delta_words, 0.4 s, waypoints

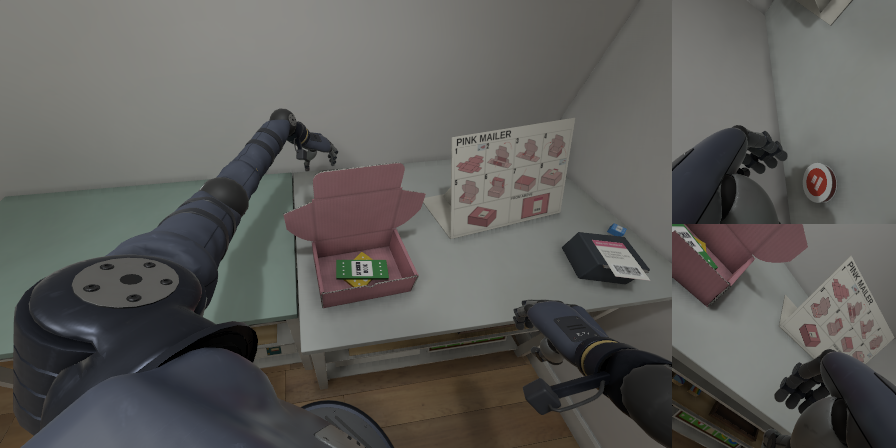R 349 476 153, 25 96 10, -7 -9 99, 29, tips 15 25 124, 21 69 125, 4 69 125, -12 70 121, -27 72 109. L -56 520 743, -7 96 26, -93 3 -37, 76, tips 15 -2 125, 21 -92 125, 4 -93 126, -12 -93 121, -27 -91 109. Base. Head 36 48. Camera 1421, 0 74 67, 100 0 0

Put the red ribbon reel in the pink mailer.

R left 1 near 1 close 1t500500500i500500500m500500500r500501500l500500500 L right 18 down 26 away 29 tipaway 3 tipleft 1t500500500i500500500m500501500r500500500l499497499 B500500500
